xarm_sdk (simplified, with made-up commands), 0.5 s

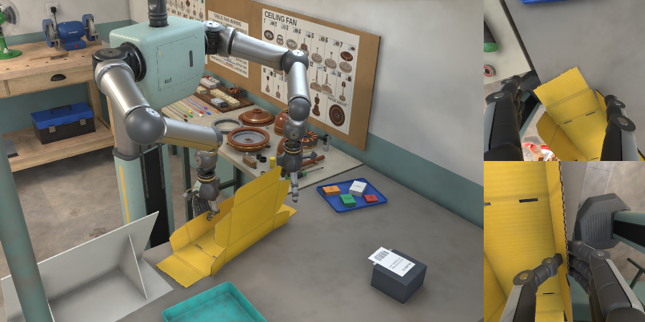R 364 -136 859, -3 0 -100, -100 9 3, 0, tips 0 -10 144, 23 5 146, 0 5 146, -23 5 147. L 525 135 908, -7 5 -100, 76 -65 -9, 126, tips 0 76 145, 23 -74 147, 0 -74 147, -23 -74 147. Base. Camera 1297 -1147 1834, -53 69 -48, 79 61 0
right.set_servo_cartesian([363.9, -135.6, 859.0, 178.5, -0.4, -95.4])
right.set_gripper_position(0)
right.move_thumb(0.0, -10.2, 144.4)
right.move_index(23.0, 5.0, 146.5)
right.move_middle(0.0, 5.0, 146.5)
right.move_ring(-23.0, 4.9, 146.5)
left.set_servo_cartesian([524.9, 134.5, 908.0, -175.1, 0.5, 49.5])
left.set_gripper_position(850)
left.move_thumb(0.0, 75.5, 144.9)
left.move_index(23.0, -74.1, 147.0)
left.move_middle(0.0, -74.3, 146.7)
left.move_ring(-23.0, -74.2, 146.6)
base.move(0.0, 0.0, 0.0)

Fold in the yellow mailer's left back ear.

right.set_servo_cartesian([365.9, -140.6, 859.8, 178.4, -0.4, -90.3])
right.set_gripper_position(3)
right.move_thumb(0.0, 10.9, 133.4)
right.move_index(23.0, -6.9, 141.2)
right.move_middle(0.0, -6.8, 141.2)
right.move_ring(-23.0, -7.8, 140.6)
left.set_servo_cartesian([475.7, 149.8, 902.8, -175.1, 0.1, 60.7])
left.set_gripper_position(848)
left.move_thumb(0.0, 75.8, 145.2)
left.move_middle(0.0, -73.9, 146.1)
left.move_ring(-23.0, -74.1, 147.2)
base.move(0.0, 0.2, 0.0)
